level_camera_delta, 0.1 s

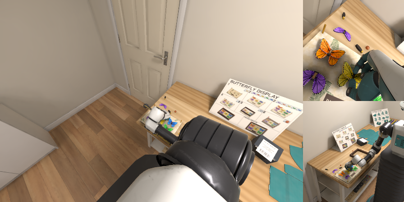R 75 699 421, -6 100 -3, 66 6 75, 6, tips 17 32 107, 18 61 108, 6 44 65, -10 42 58, -22 41 52. Base. Head -46 49. Camera 739, 0 75 66, 100 0 0

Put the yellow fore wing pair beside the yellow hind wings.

R500503500500500501494t500502498i501495498m500500500r500500500l501499501 B500500500
